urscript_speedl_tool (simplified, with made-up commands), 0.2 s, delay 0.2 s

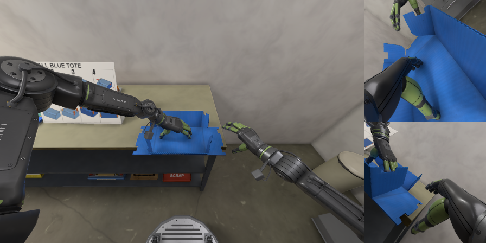R 212 463 343, -36 76 55, -32 -65 69, 96, tips 15 -12 123, 21 106 124, 4 106 125, -12 107 121, -28 103 103. L -34 511 388, 1 99 14, -100 2 -3, 96, tips 15 23 117, 21 -116 118, 5 -116 119, -13 -117 116, -28 -114 95. Base. Head 0 46. Camera 520, 0 72 70, 100 0 0

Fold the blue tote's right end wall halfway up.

right: speedl(in_tool([0.008, -0.023, 0.030, -0.15, -0.12, 0.11]), a=5)
right: rq_move(0)
right: set_thumb([0.000, 0.000, 0.000])
right: set_index([0.000, 0.000, 0.000])
right: set_middle([0.000, 0.000, 0.000])
right: set_ring([0.000, 0.000, 0.000])
right: set_little([0.000, 0.000, 0.000])
left: speedl(in_tool([-0.001, -0.003, 0.004, 0.00, 0.00, 0.00]), a=5)
left: rq_move(0)
left: set_thumb([0.000, 0.000, 0.000])
left: set_index([0.000, 0.000, 0.000])
left: set_middle([0.000, 0.000, 0.000])
left: set_ring([0.000, 0.000, 0.000])
left: set_little([0.000, 0.000, 0.000])
set_base([0.000, 0.000, 0.00])
set_head([0.00, 0.00])
